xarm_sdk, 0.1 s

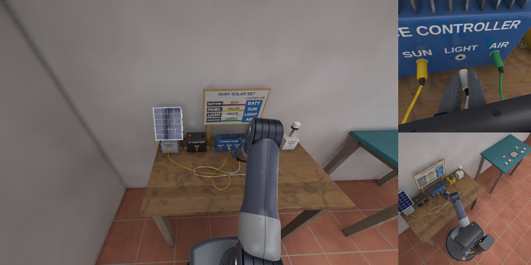R 678 -168 52, 75 -22 -63, -2 -95 31, 13. Base. Camera 27 148 754, 78 -4 -62, -5 -100 0
arm.set_servo_cartesian([677.8, -167.8, 52.2, 153.8, -45.4, 18.3])
arm.set_gripper_position(97)
base.move(0.0, 0.0, 0.0)

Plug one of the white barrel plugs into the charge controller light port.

arm.set_servo_cartesian([680.2, -167.8, 52.9, 153.8, -45.4, 18.4])
arm.set_gripper_position(3)
base.move(0.1, 0.0, 0.0)
